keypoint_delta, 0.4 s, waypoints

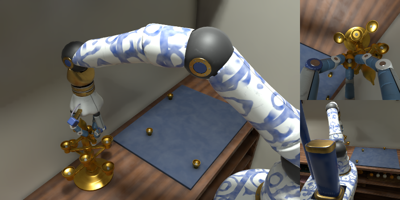R -189 564 607, -1 100 1, -76 -2 65, 22, tips 0 -20 146, 16 9 146, -16 9 146. Base. Camera 802, -2 60 80, 100 3 0

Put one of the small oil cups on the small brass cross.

R499510500489500509512500490t500510496i487493493m512492494 B500500500
